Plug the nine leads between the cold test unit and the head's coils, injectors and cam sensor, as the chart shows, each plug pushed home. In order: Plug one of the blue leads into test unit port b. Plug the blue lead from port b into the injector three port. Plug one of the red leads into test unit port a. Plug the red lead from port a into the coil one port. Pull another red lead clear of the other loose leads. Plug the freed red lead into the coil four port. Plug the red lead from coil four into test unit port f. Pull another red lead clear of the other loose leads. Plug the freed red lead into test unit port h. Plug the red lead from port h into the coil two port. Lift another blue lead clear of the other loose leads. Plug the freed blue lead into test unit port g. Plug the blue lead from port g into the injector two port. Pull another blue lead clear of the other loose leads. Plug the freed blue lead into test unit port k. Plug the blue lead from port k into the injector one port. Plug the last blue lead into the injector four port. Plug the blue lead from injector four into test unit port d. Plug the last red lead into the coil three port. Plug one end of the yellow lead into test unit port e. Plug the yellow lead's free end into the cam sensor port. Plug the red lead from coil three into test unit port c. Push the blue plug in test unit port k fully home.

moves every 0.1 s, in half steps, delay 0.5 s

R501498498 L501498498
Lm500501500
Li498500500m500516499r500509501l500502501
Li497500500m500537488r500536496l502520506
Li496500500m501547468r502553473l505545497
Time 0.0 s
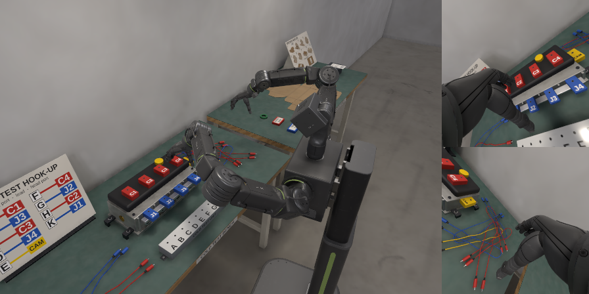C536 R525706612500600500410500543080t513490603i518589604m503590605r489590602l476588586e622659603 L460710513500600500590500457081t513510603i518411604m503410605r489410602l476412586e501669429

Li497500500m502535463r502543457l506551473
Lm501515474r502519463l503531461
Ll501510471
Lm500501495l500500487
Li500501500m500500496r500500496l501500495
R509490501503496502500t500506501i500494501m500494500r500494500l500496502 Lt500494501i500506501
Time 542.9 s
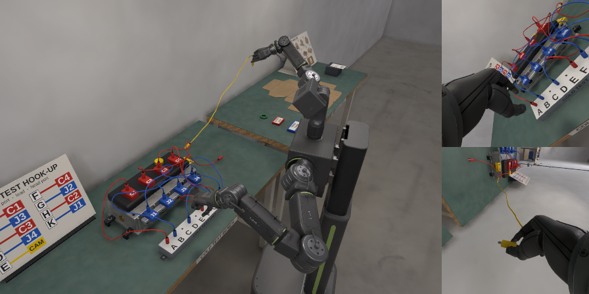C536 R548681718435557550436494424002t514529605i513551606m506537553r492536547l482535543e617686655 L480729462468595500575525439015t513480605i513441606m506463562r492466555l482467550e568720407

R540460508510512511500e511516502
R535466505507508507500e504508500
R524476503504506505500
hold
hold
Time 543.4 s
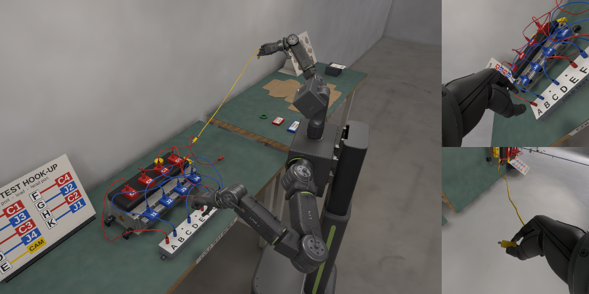C536 R557672720436545562429494430002t514529605i513550606m506537553r492536547l482535543e626691655 L480729462468595500575525439015t513480605i513441606m506463562r492466555l482467550e568720407

hold
hold
hold
hold
hold
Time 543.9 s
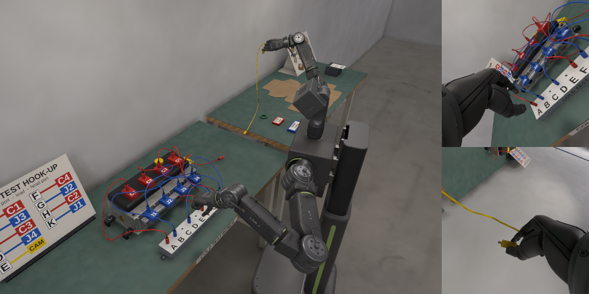C536 R563666722438539568425493434002t514529605i513550606m506537553r492536547l482535543e627693655 L480729462468595500575525439015t513480605i513441606m506463562r492466555l482467550e568720407

R500498496
hold
hold
hold
hold
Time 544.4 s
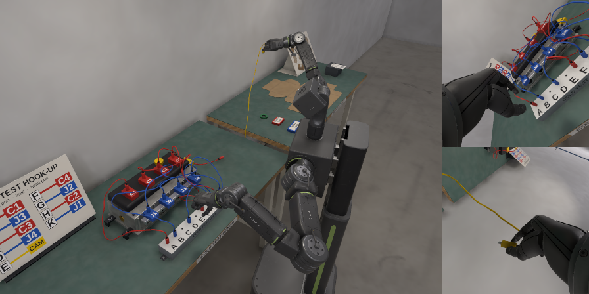C536 R563665722438539568425493435002t514529605i513550606m506537553r492536547l482535543e627693655 L480729462468595500575525439015t513480605i513441606m506463562r492466555l482467550e568720407

hold
hold
hold
hold
hold
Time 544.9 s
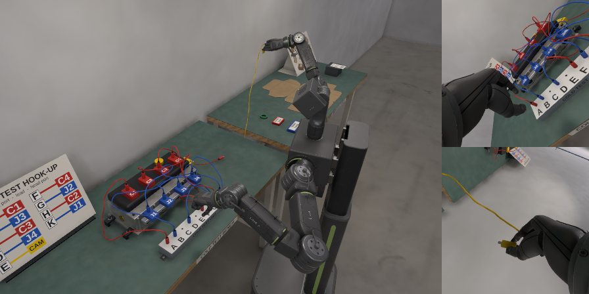C536 R563665722438539568425493435002t514529605i513550606m506537553r492536547l482535543e628693655 L480729462468595500575525439015t513480605i513441606m506463562r492466555l482467550e568720407

hold
hold
hold
hold
hold
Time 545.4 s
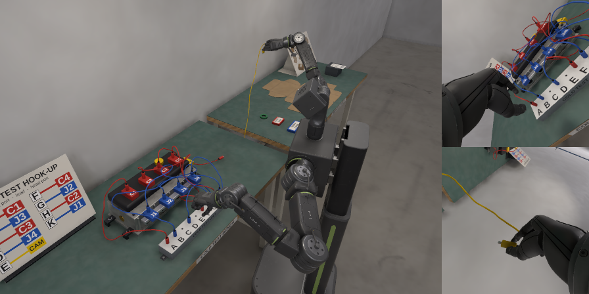C536 R563665722438539568425493435002t514529605i513550606m506537553r492536547l482535543e628693655 L480729462468595500575525439015t513480605i513441606m506463562r492466555l482467550e568720407

Rt502511496
hold
hold
hold
hold
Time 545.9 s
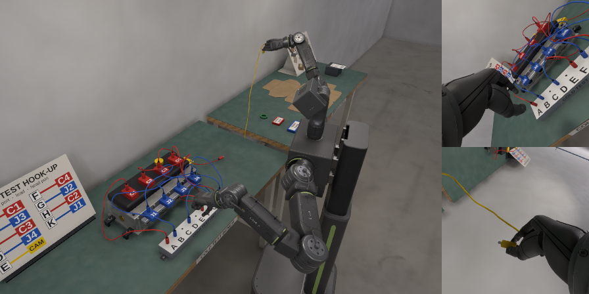C536 R563665722438539568425494435002t514529605i513550606m506537553r492536547l482535543e628693655 L480729462468595500575525439015t513480605i513441606m506463562r492466555l482467550e568720407

hold
hold
hold
hold
hold
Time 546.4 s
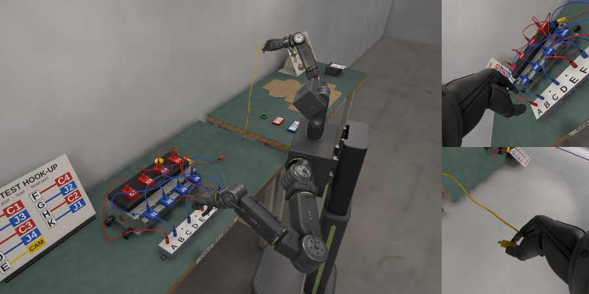C536 R563665722438539568425494435003t514528605i513550606m506537553r492536547l482535543e628693655 L480729462468595500575525439015t513480605i513441606m506463562r492466555l482467550e568720407

hold
hold
hold
hold
hold
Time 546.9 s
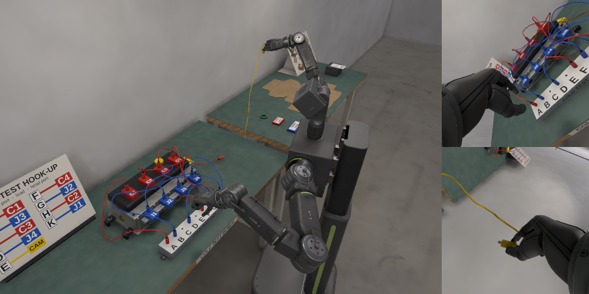C536 R563665722438539568425493435003t515528605i513550606m506537553r492536547l482535543e628693655 L480729462468595500575525439015t513480605i513441606m506463562r492466555l482467550e568720407

hold
B500500501
B496501508
B489503523
B480504540
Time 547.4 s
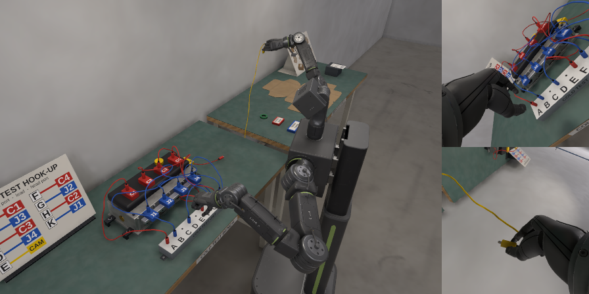C536 R563665722438539568425493435003t515528605i513550606m506537553r492536547l482535543e628693655 L480729462468595500575525439015t513480605i513441606m506463562r492466555l482467550e568720407

B473505554
B468506563
B467506567
B468506564
B472506556
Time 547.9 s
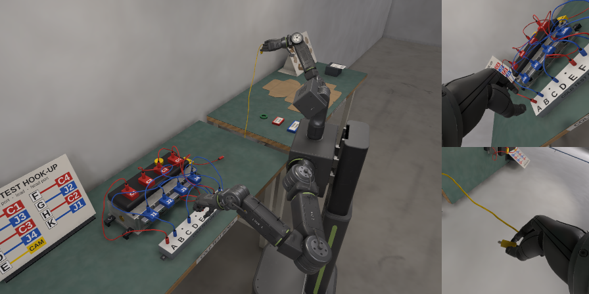C536 R558666720436539566427493432003t515528605i513550606m506537553r492536547l482535543e626693654 L483729458468595498577525441015t513480605i513441606m506463562r492466555l482467550e574720405

B478505544
B487503528
Rt500511497
hold
hold
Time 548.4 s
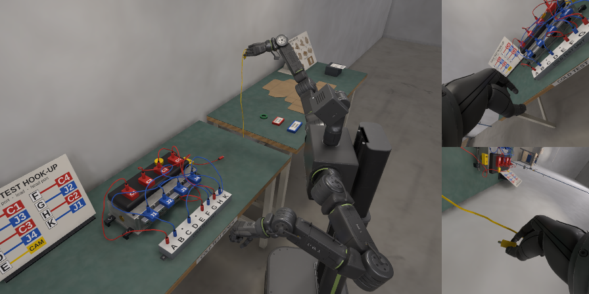C536 R529665693422539549445494417003t515528605i513550606m506537553r492536547l482535543e609693645 L521729420469595491589525462015t513480605i513441606m506463562r492466555l482467550e623720392

hold
hold
hold
hold
hold
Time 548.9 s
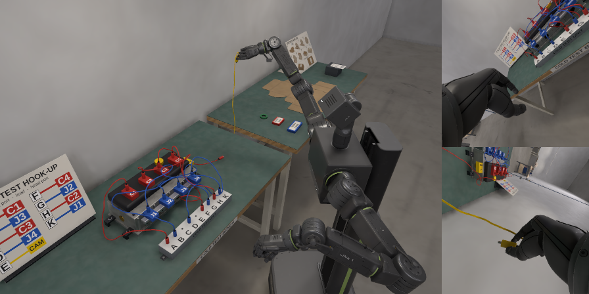C536 R522666685418539543451494413003t514528605i513550606m506537553r492536547l482535543e605693643 L532729412470595489591525468015t513480605i513441606m506463562r492466555l482467550e633720391

hold
hold
hold
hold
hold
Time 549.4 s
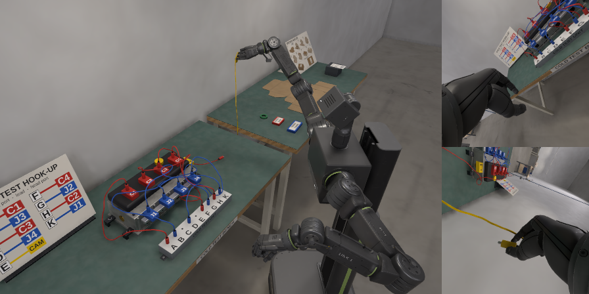C536 R522665685418539543451494413003t514528605i513550606m506537553r492536547l482535543e605693643 L532729412470595489591525468015t513480605i513441606m506463562r492466555l482467550e633720391

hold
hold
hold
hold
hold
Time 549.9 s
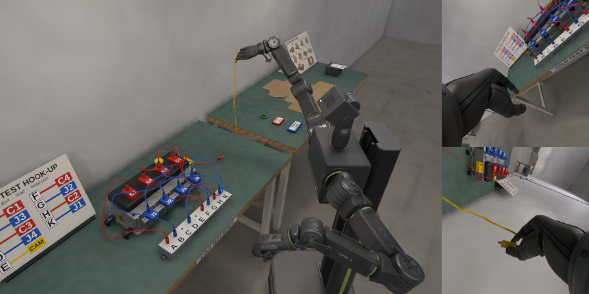C536 R522665685418539543451493413003t514528605i513550606m506537553r492536547l482535543e606693643 L532729412470595489591525468015t513480605i513441606m506463562r492466555l482467550e633720391

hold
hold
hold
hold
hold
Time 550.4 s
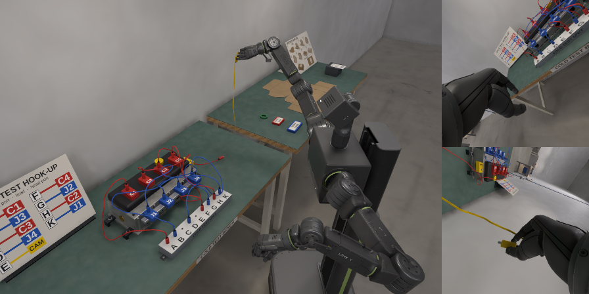C536 R522665685418539543451493413003t514528605i513550606m506537553r492536547l482535543e606693643 L531729412470595489591525468015t513480605i513441606m506463562r492466555l482467550e633720391

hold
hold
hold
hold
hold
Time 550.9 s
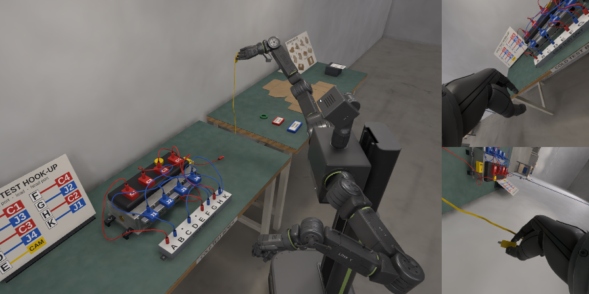C536 R522665685418539543451493413003t514528605i513550606m506537553r492536547l482535543e606693643 L531729412470595489591525468015t513480605i513441606m506463562r492466555l482467550e633720391

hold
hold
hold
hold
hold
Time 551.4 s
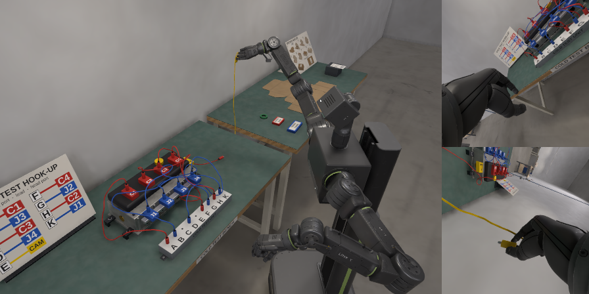C536 R522665685418539543451493413003t514528605i513550606m506537553r492536547l482535543e606693643 L531729412470595489591525468015t513480605i513441606m506463562r492466555l482467550e633720391

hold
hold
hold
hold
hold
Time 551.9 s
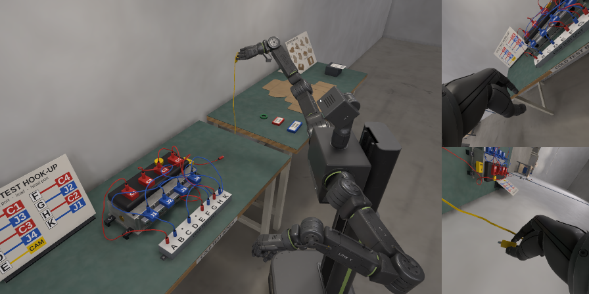C536 R522665685418539543451493413003t514528605i513550606m506537553r492536547l482535543e606693643 L531729412470595489591525468015t513480605i513441606m506463562r492466555l482467550e633720391

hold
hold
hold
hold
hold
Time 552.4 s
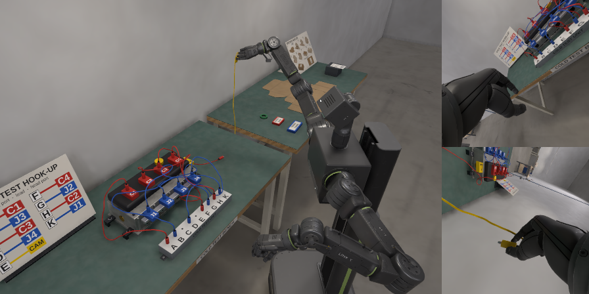C536 R522665685418539543451493413003t514528605i513550606m506537553r492536547l482535543e606693643 L531729412470595489591525468015t513480605i513441606m506463562r492466555l482467550e633720391

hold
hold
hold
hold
R507492474
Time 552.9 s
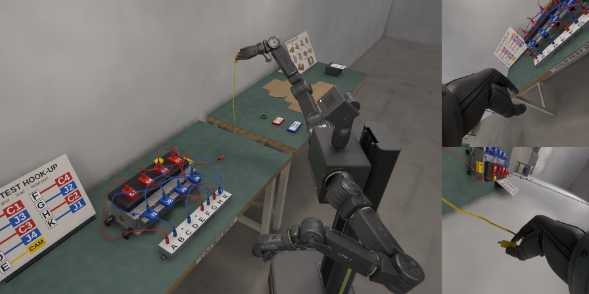C536 R522665685418539543451493413003t514528605i513550606m506537553r492536547l482535543e606693643 L531729412470595489591525468015t513480605i513441606m506463562r492466555l482467550e633720391

R511486448
R518478417
R523472399t501513496i502488496
R524472397t501515495i502485495
R520474407t501517494i503483493
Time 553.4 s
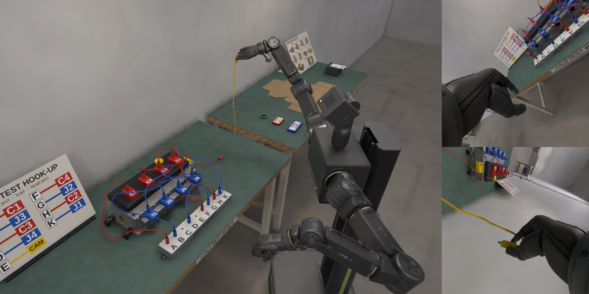C536 R522665685418539543451493413003t514528605i513550606m506537553r492536547l482535543e606693644 L531729412470595489591525468015t513480605i513441606m506463562r492466555l482467550e633720391

R518478417t502519493i504481492
R517480423t502521492i504479491
R516480425t502524490i504478490
R516480425
R514480424
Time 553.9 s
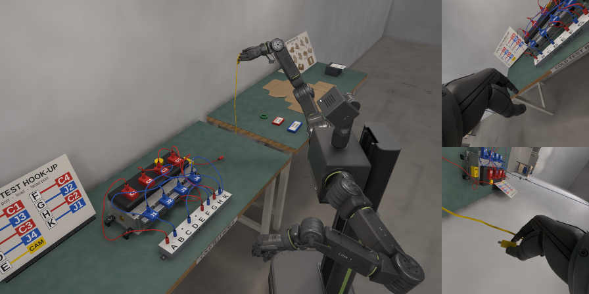C536 R525661668419538544450494413002t514528605i513550606m506537553r492536547l482535543e610700645 L532729412470595489591525468015t513480605i513441606m506463562r492466555l482467550e633720390

R514482424t502520492i503481491
R512482425t502518494i502483493
R512484425498500499500t501511496i502489496
R510484424
R510486424
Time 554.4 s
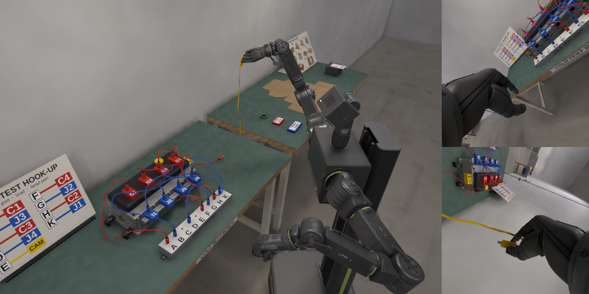C536 R528658654419538544450494413002t514529605i514549606m506537553r492536547l482535543e611702645 L532729412470595489591525468015t513480605i513441606m506463562r492466555l482467550e633720390

R507486424499500497500i501489496
R505488423
R504488422499502497500
R503490424498502499500
R503490424498502499500
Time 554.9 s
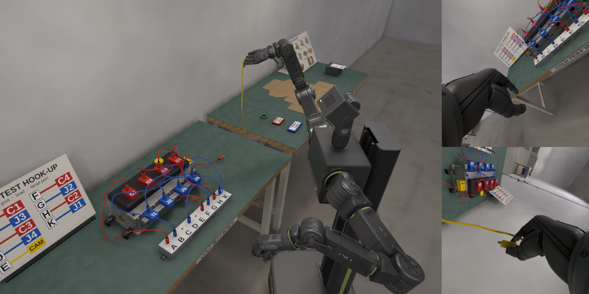C536 R530654637419539544450493414003t514528605i514550606m506537553r492536547l482535543e611700645 L532729412470595489591525468015t513480605i513441606m506463562r492466555l482467550e633720390

R501492423497502498500
R499492422
R498492423
R495494424499502497500t500512496
R495496424499502497500
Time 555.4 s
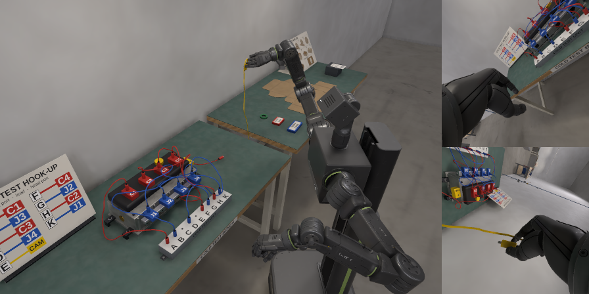C536 R530652621420540545449494414003t514528605i513550606m506537553r492536547l482535543e609694644 L532729412470595489591525468015t513480605i513441606m506463562r492466555l482467550e633720391

R494496423
R494498423497502498500
R491498424
R488500424498502496500
R488502424
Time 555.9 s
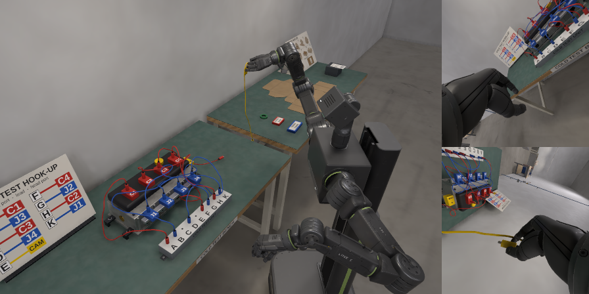C536 R529650605422542546447494415003t514528605i513550606m506537553r492536547l482535543e605687642 L532729412470595489591525468015t513480605i513441606m506463562r492466555l482467550e633720391

R487504426499502497500e477452472
R485506425498502499500
R484508427497502498500
R482510427497502498500
R481512429498502496500
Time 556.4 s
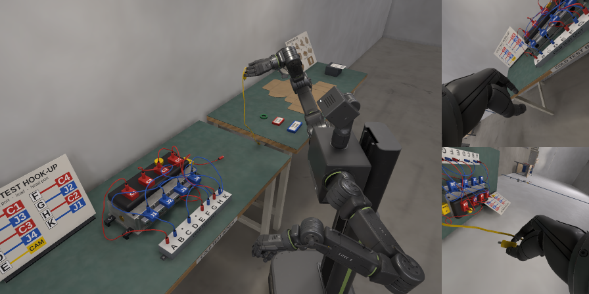C536 R527650591423544546446494416003t514528605i513550606m506537553r492536547l482535543e600680638 L532729412470595489591525468015t513480605i513441606m506463562r492466555l482467550e633720391

R478514430
R478516430499502497500
R477520431498502499500e471462456
R476520433497504498500
R475522435
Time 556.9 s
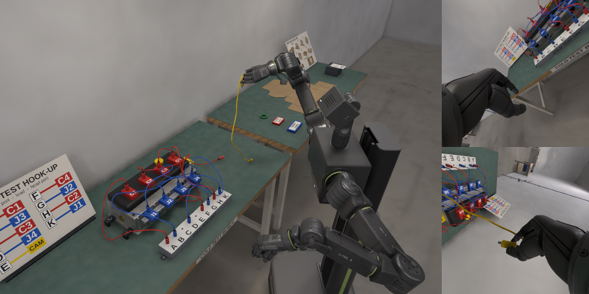C536 R523652574425547547444494417003t514528605i513550606m506537553r492536547l482535543e593668630 L532729412470595489591525468015t513480605i513441606m506463562r492466555l482467550e633720391

R475524435497502498500e476464452
R472526435498502496500e482462449
R471526437e482464446
R471528440498502499500t500514495i502487495
R470530442498502499500t501516494i503484494
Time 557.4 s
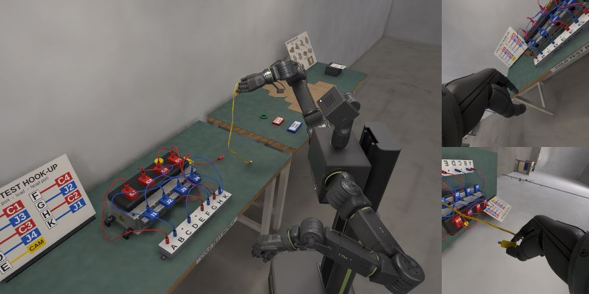C536 R517656560427549549442494419003t514528605i513550606m506537553r492536547l482535543e586661622 L531730412470595489591525468015t513480605i513441606m506463562r492466555l482467550e633720391

R468532442497504498500t500514495i502487495
R467532444t501511497i502489497
R467534444497502498500i502489496
R467536447498502499500
R467538447497502498500
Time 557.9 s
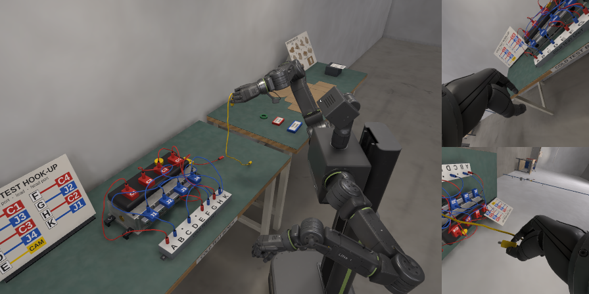C536 R512661548429551549440494420002t513528604i513550606m506537553r492536547l482535543e583655613 L532730412470595489591525468015t513480605i513441606m506463562r492466555l482467550e633720391

R466540448499502497500t501512496e464496445
R466540448498502496500e467498444
R467544451t501513496i501488496
R467544451497502498500t502515495i502486495
R467546454498502499500t502517494i502483494
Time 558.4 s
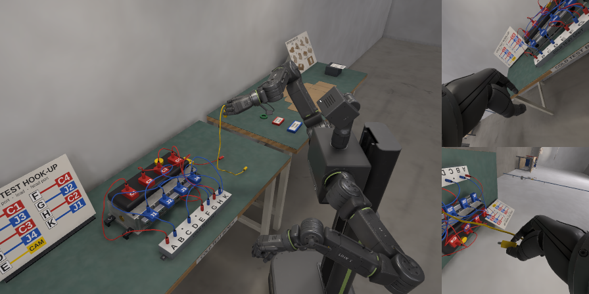C536 R503669535432553550438494422003t513528605i514550606m506537553r492536547l482535543e573653600 L531730412470595489591525468015t513480605i513441606m506463562r492466555l482467550e633720391

R469548455498504499500t502511496i502489496
R470552458
R470552458498502499500
R469554459497502498500t501512497
R471556463e470522453
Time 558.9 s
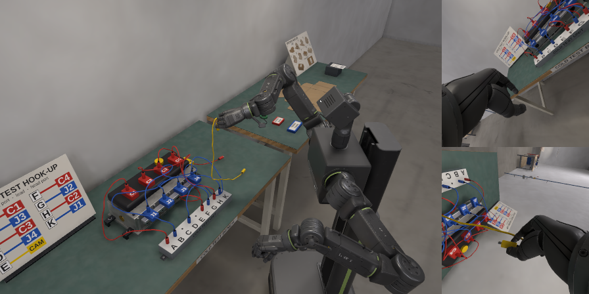C536 R497677525434555551437495423002t513529605i513550606m506537553r492536547l482535543e567653591 L531730412470595489591525468015t513480605i513441606m506463562r492466555l482467550e633720391

R472558466498502499500t501513496i502488496
R473560467498502499500t501515495i502486495
R474562470498502499500t501517494i502483494
R476564474t501511496i501489496
R477566476498502499500
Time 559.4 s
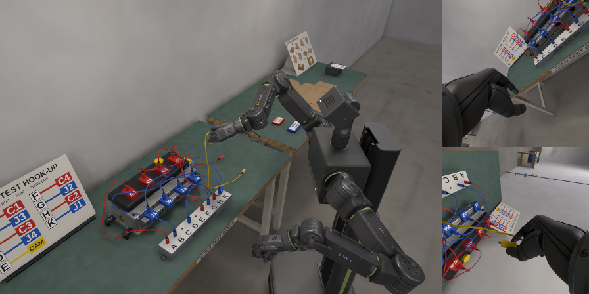C536 R489689515436557552434495425003t514528605i514550605m506537553r492536547l482535543e558658579 L531730412470595489591525468015t513480605i513441606m506463562r492466555l482467550e633720391

R479566480
R479568480498502499500
R481570481
R483570482498502499500
R483570485
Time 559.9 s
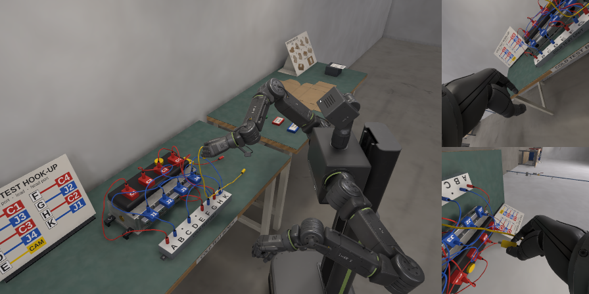C536 R483701508438558553433495426002t513529605i513550606m506537553r492536547l482535543e552664571 L531730412470595489591525468015t513480605i513441606m506463562r492466555l482467550e633720391

R482570487498500499500
R484572488498500499500
R486572489
R490574489e475560484
R489572491e472572492
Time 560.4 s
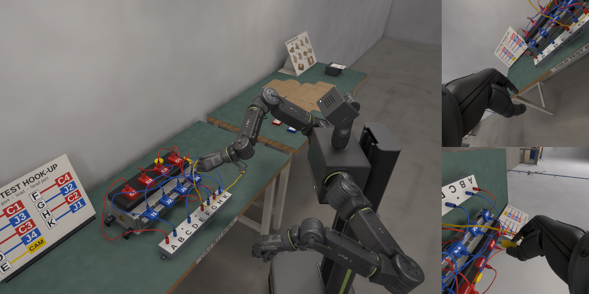C536 R479714504439559553432495427003t513529605i513550605m506537553r492536547l482535543e548670567 L531730412470595489591525468015t513480605i513441606m506463562r492466555l482467550e633720391

R493574493e471584498
R493576496e475582499
R497576498t501513496i502488496e480576497
R498572499t501512497i502489497e486566496
R500550500e490550496
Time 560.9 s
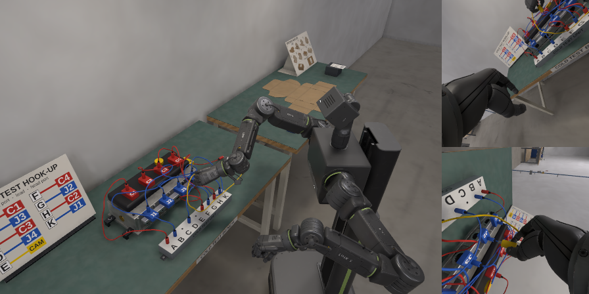C536 R475731501440560553431496427003t514529605i513550605m506537553r492536547l482535543e542683562 L531730412470595489591525468015t513480605i513441606m506463562r492466555l482467550e633720391

R500526500e497524498
Re499508497
hold
hold
hold
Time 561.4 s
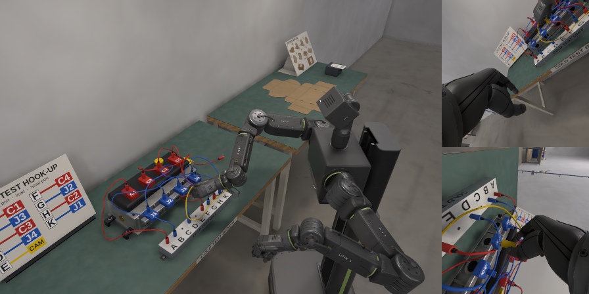C536 R473745500440560553431496427002t514529605i513551606m506537553r492536547l482535543e538695562 L531730412470595489591525468015t513480605i513441606m506463562r492466555l482467550e633720391

hold
hold
R504498505
hold
hold
